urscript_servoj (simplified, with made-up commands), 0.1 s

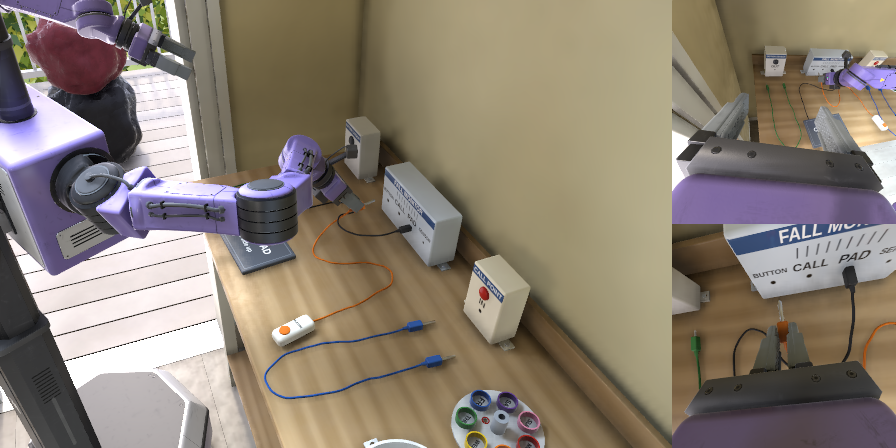R joints 113 68 54 112 30 73 62, 584 -376 72, 59 -28 -75, -42 -91 0, 15. L joints 154 51 59 134 78 40 43, 447 31 340, 64 -58 -50, -67 -74 0, 94. Torso joints 724. Camera -265 -1040 852, 60 51 -62, 66 -75 2
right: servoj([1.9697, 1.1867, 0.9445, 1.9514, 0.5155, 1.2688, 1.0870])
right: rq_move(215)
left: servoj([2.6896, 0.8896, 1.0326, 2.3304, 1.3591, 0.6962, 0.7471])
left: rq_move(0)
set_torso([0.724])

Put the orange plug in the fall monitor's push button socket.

right: servoj([1.9310, 1.1250, 0.9496, 1.8908, 0.5149, 1.2451, 1.1387])
right: rq_move(255)
left: servoj([2.6899, 0.8904, 1.0333, 2.3312, 1.3603, 0.6959, 0.7463])
